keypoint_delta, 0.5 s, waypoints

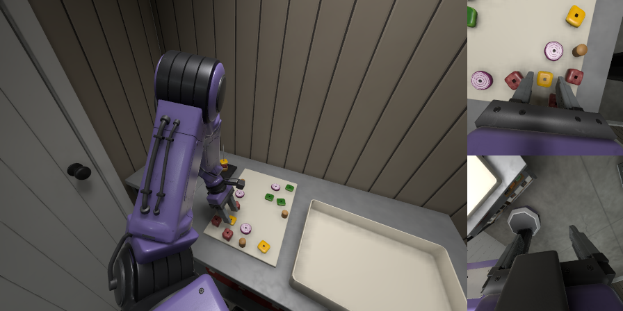R 497 264 -230, 0 100 0, 58 0 -82, 94. L -12 567 407, 34 93 -16, -44 0 -90, 46. Base. Head 55 36. Camera 620, 0 59 81, 100 0 0

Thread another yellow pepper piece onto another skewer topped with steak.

R500499500 L500526500502500504498500496 B500500500 E495498
